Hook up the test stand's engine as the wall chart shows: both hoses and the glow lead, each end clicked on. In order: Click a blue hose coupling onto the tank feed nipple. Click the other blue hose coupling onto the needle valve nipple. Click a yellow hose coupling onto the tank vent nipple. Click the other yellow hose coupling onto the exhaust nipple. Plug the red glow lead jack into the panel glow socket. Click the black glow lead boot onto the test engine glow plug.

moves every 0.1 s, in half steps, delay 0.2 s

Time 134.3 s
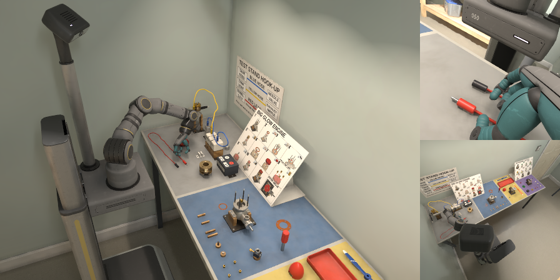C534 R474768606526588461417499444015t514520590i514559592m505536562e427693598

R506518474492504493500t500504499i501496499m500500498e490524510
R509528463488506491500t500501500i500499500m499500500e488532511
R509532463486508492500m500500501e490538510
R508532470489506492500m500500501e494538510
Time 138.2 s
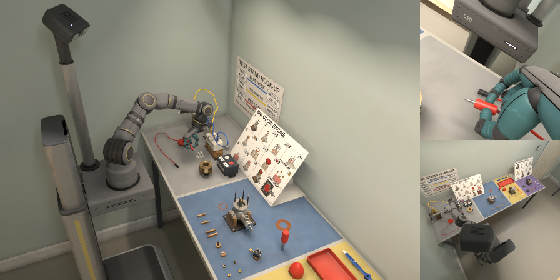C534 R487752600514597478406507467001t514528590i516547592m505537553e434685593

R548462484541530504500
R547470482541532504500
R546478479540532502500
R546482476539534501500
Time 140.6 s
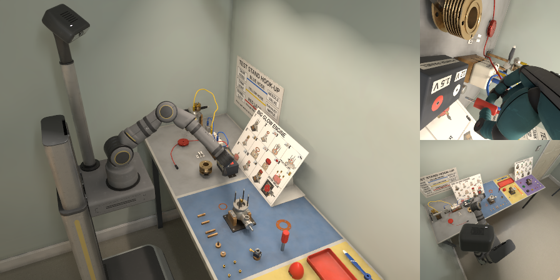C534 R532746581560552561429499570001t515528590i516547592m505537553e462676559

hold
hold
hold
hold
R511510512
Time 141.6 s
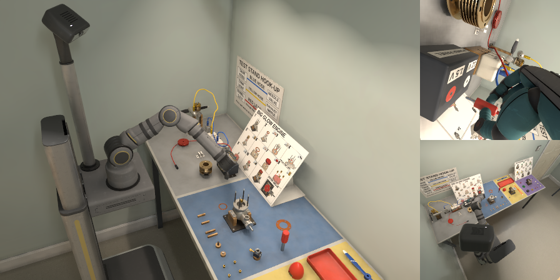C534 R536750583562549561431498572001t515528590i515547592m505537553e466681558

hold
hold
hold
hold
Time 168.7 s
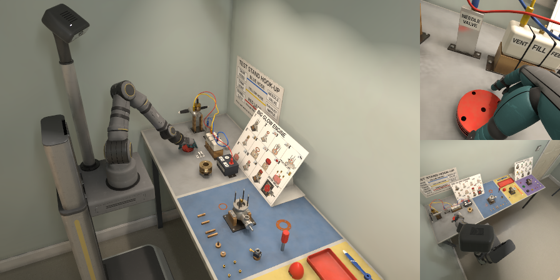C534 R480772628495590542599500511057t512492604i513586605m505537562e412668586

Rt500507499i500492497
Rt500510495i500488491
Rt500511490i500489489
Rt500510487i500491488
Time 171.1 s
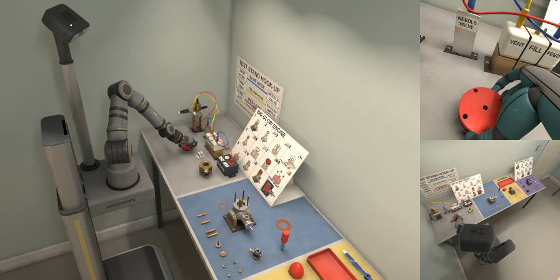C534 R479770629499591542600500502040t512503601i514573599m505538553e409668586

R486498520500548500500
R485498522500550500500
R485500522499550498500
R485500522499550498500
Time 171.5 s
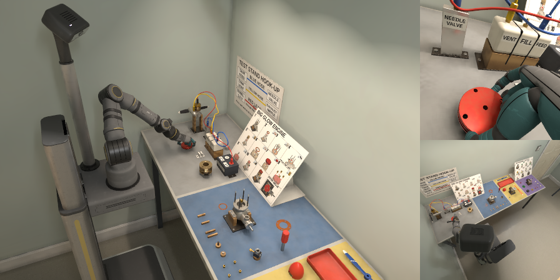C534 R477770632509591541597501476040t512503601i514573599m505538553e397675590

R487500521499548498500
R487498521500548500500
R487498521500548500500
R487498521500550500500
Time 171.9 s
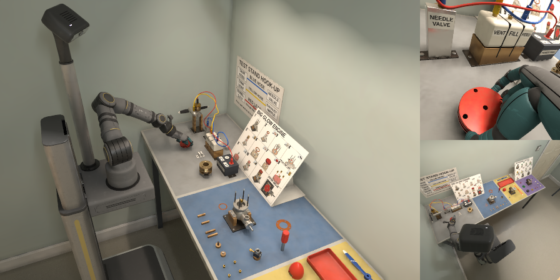C534 R475770636521591536587500450040t512503601i514573599m505538553e387686592

R488500520500548500500
R489500518500544500500
R493500516500538500500
R493502513500530500500t503521498i501481497
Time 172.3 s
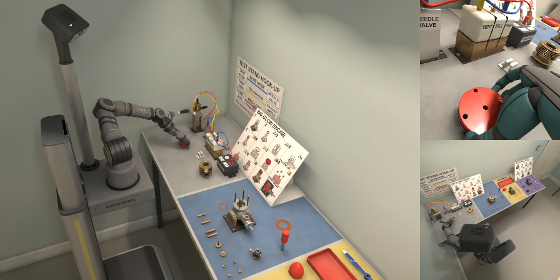C534 R473770639530591529570500428040t512503601i514573599m505538553e385695595

R495508507500520500500
R497512504
R500512500t501511500i501490500
R502508499500502500500t499500500i501500500
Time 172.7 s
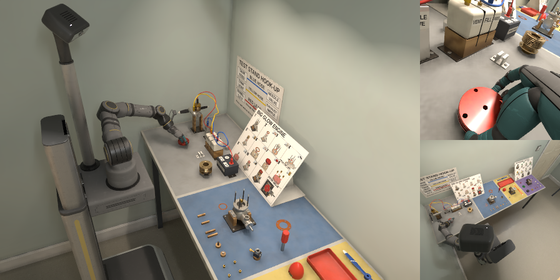C534 R472771641535591524557500418040t513503601i513573599m505538553e388700597

Rt499499501i501501501
R502500499t499499503i500501503
Rt500499504i500502504
Ri500502505
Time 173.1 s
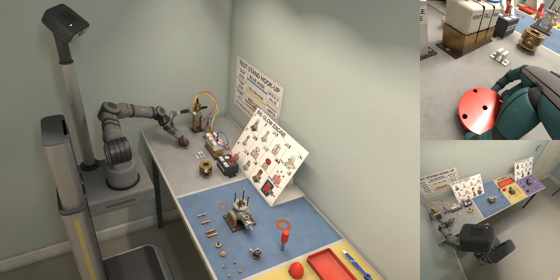C534 R472773641535591523556500417043t513501601i513575599m505538553e389702598

Rt502495502i500505505m500499503
Rt500495500i500505503m500500505
Rt500495499i500505500m500500505
Ri500503499m500500505
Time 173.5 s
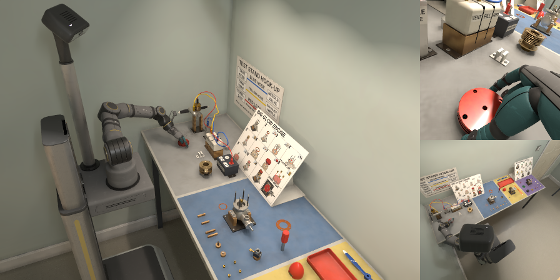C534 R472772641535591523556500417049t513498605i513581606m505537554e389702598

Rm500499504
Rm500499504
Rt500499500
hold
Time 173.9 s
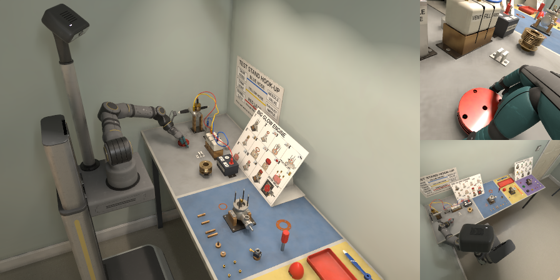C534 R472772641535591523556500417052t513494604i513581606m505537560e389702598

hold
R502476499
R502452499500498500500t500504500i500501499
R505436497496490500500t500507497i499496495
R508438493490480499500t500511492i500492490
R512454493486470499500t500512487i500493489
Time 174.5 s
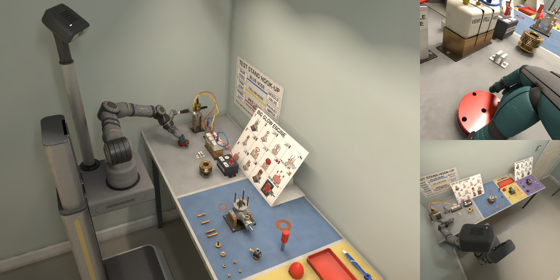C534 R472770641535591524556500417052t513494604i513581606m505536562e388700597

R512470493482462496500t500510488i500492488
R514480492479458496500t500510492i500491493
R514484492480456493500t501510497i501490496
R513484490480456493500t501511499i501491499
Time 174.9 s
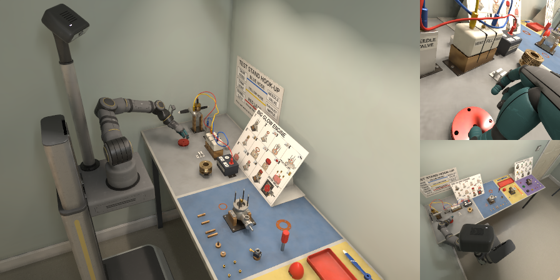C534 R473761641532592522567494426033t513508594i513571596m505536562e386694595

R513486490481456490500t501509500i501495500
R511486491481458490500i501495500
R514486492481458487500t500499500i500498499
R512486493483458486500t500499499i501494498m500500499
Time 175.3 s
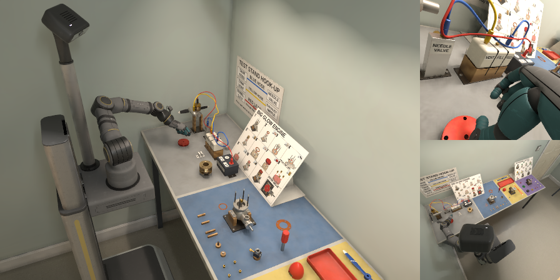C534 R475759639531593519583484446016t514520591i514560592m505536562e384691593

R513486490485456486500t500497500i500498500m499500500
R511486491485456486500t500502500i500500501m500500501
R512486489487456485500t500505499i500496499m500500499
R513486490487456485500t500502500i500499500m500500501
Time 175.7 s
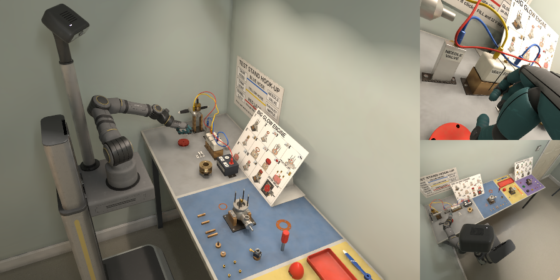C534 R477757638533593518592473470013t514520590i515556591m505536562e380690591

R513488490488456484500t500502499i500497499m500500499
R513488490489458481500t500500501i499502501m500500501
R515488489491458480500i500501501
R516486491490460478500
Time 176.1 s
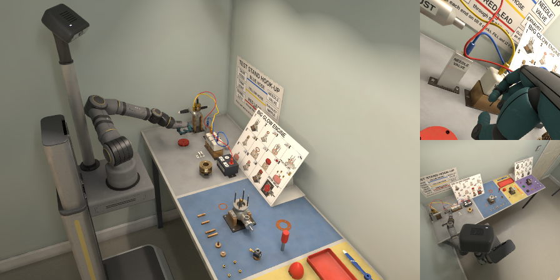C534 R479754637537591519593464496010t514523590i515554591m505536562e378689588

R523486492488462475500
R530486497488466470500
R539486501485472465500
R549486505485480460500
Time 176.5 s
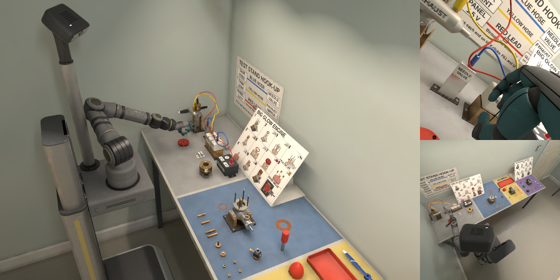C534 R482752636543588523586453520010t514523591i515556592m505536563e375692588

R556486510485488458500
R560486512486494455500
R560488512488498454500
R557490512490500458500
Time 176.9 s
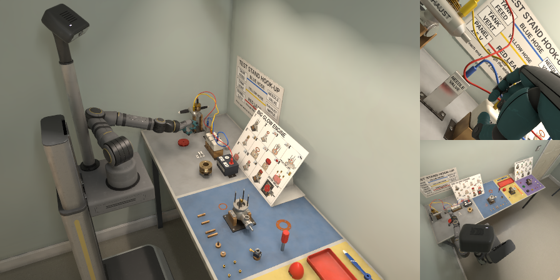C534 R489749636557579522571439535010t514523591i515555592m505536563e373708590

R552492510492500461500
R543494508496500468500
R532496505498500476500
R520498503498500485500
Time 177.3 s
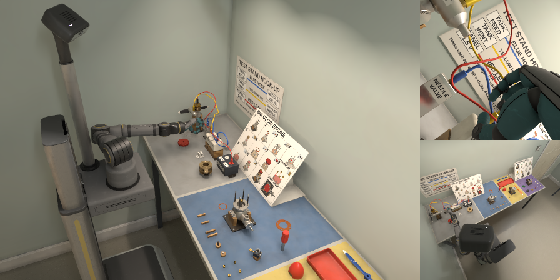C534 R499747638575564517554426540010t514523591i515555592m505536563e378730591

hold
hold
hold
hold
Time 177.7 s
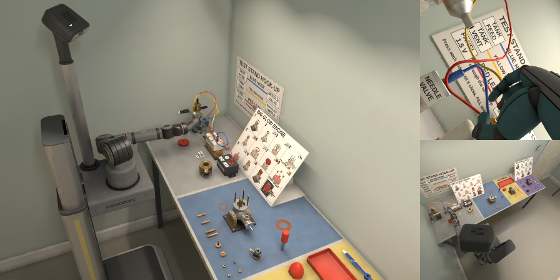C534 R503746639581556516546421541010t514523591i515555592m505536563e382740588

R518504504
R534508508
R544514509
R541516507
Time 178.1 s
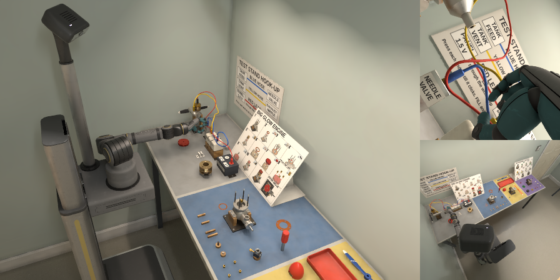C534 R504746639581556516546421541010t514523591i515555592m505536563e382741588

R532516505
R526512501e525508507
R520508498e515504506
R512504498t499500499e509500504
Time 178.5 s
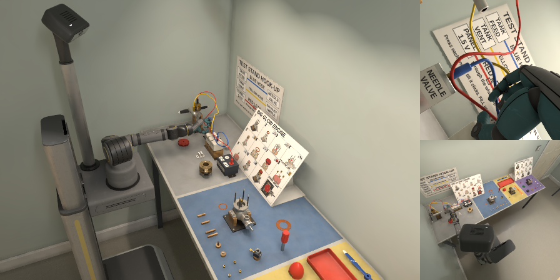C534 R510749641581556516546421541010t515523591i515555592m505536563e388743590

Re504502500
Rt498503500i500497500
Rt499505500i501495500
Rt499504500i501495500
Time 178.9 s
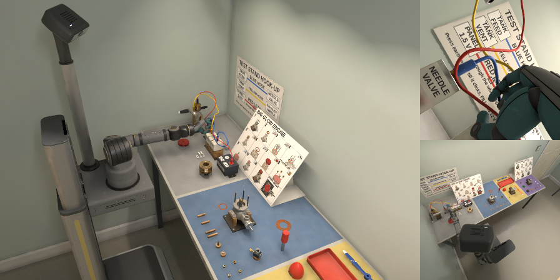C534 R511750642581556516546421541010t516523590i515555592m505536563e390743591

Rt499503500i501495500
Ri500495500
Rt498502500i500495500
Rt498502500i500495500
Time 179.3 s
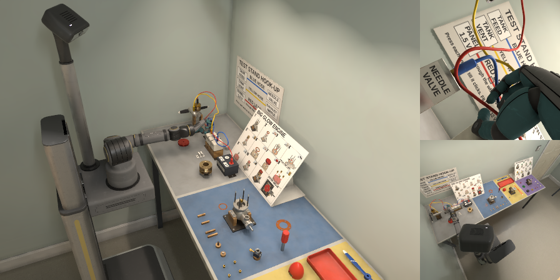C534 R512750642581556516546421541004t516527590i516550592m505536563e390743591

Rt498503500i500495499
Rt499504500i501495499
Rt499505500i501495499
hold
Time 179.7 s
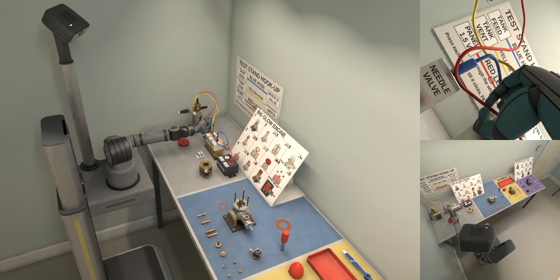C534 R512750642581556517546421541000t516529591i516545592m505536563e390743591

Rt499501499i500499499
Rt499504497i501496497m500500499
Rt499506496i501494495m500500497
R502500495t499508496i501492495
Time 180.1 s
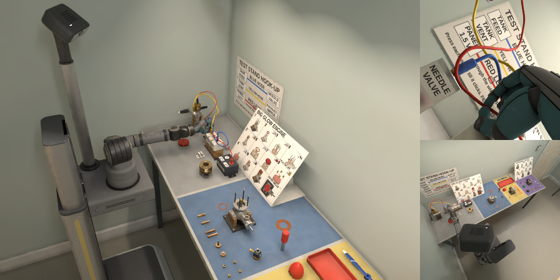C534 R512750642581556516546421541000t516530592i516544593m505536563e390743591

R493500492m500500497
R487500489m500500497
R476500486
R472498483m500500497
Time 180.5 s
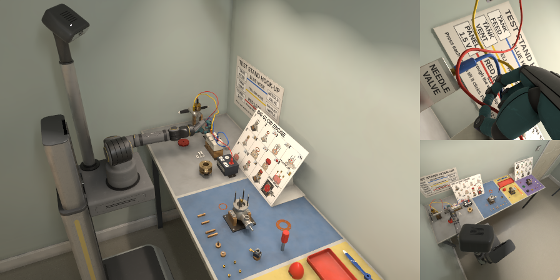C534 R511750641581556516546421541000t517531591i519543592m505536559e390743591

R472498483
R476498486m500500497
R483500491
Rt499505497i498495497m500500498
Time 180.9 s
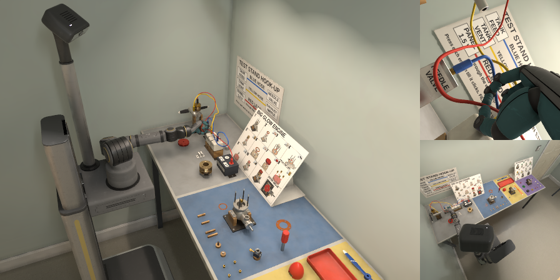C534 R507750639581556516546421541000t517531591i519543592m505536556e386743589

Rt498504498i497497498m500501499
Rm500501500
Ri499496498m500500501
Rm500500502
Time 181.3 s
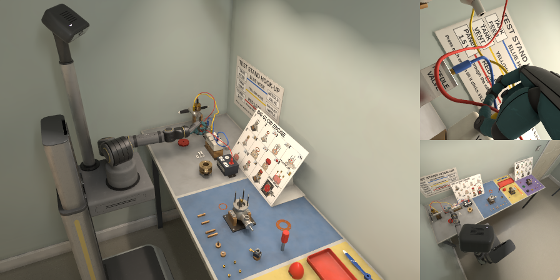C534 R505750638581556516546421541000t516530591i517543592m505537554e384743588

hold
hold
hold
hold
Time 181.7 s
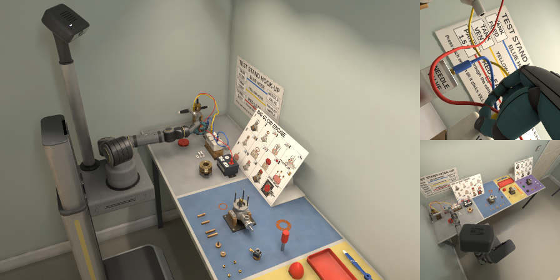C534 R505750638581556516546421541000t516530591i516543592m505537556e384743588

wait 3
R501500497
R496502493501502506500
R490504487501504513500
R483508482500508521500m500500499
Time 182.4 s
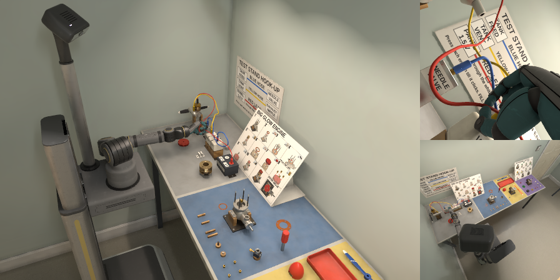C534 R505750638581556516546421541000t516530591i516543592m505537556e384743588

R478512478500508525500
R476514474502510529500
R476514474503510530500
R479514475503512530500
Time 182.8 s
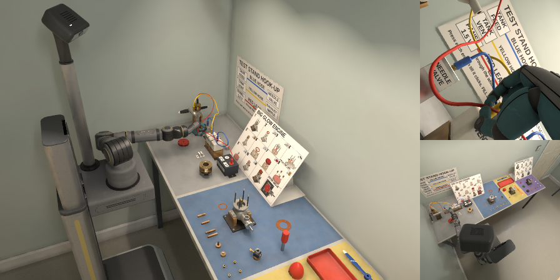C534 R503752636577563514554425539000t516530591i516543592m505537555e380734590

R483518473502512529500
R491520471502514529500
R497520470502514529500
R499522470502514529500
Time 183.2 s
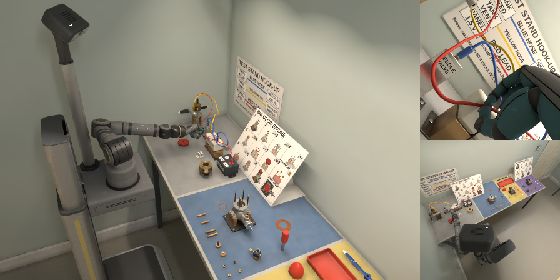C534 R498755632566574511568435534000t516530591i516543592m505537555e378719593

R504524470502514529500
R504524470502514529500
R506524469504514528500
R505524468504514528500
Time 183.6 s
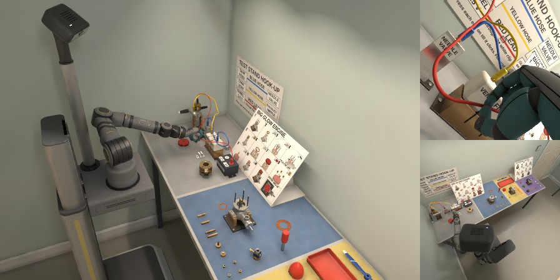C534 R497759627554584507579446528000t516530591i516543592m505537555e381706595

R506522469506514527500
R503520473504514523500
R503516477504510519500
R501510486502506512500
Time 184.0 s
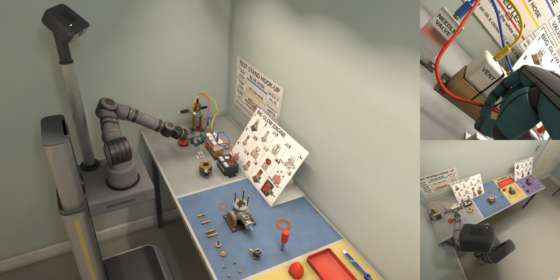C534 R498763622542591506589458520000t516530591i516543592m505537555e388694596

hold
hold
hold
R503500498
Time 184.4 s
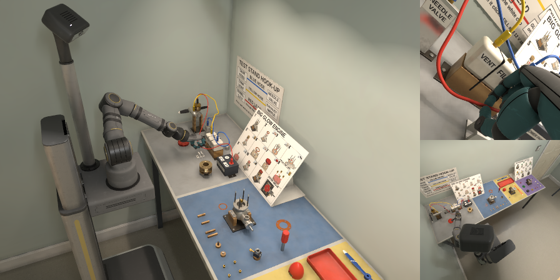C534 R497765619534594505593466515000t516530591i516543592m505537555e393688596

hold
R505502493500502504500t500507497i501493496
R506508483498502513500t500510495i502491494
R512512473497504520500m500500499
